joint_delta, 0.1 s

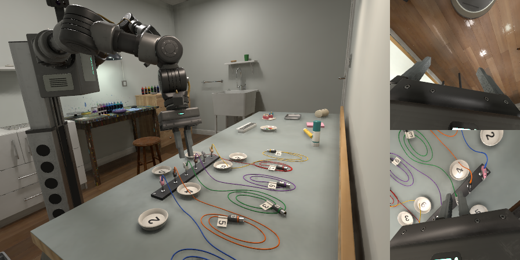R joints 94 60 -117 63 -68 -8 -7, 522 -692 899, 7 -34 -94, -98 -19 0, 14. L joints 123 -20 -128 74 -48 42 -170, 519 -95 1051, 0 0 -100, 0 100 0, 110. Torso joints 755. Camera 450 -1241 1097, 18 96 -24, 98 -20 -6

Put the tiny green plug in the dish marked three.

R490498500493510502498500 L500500500499500500500500
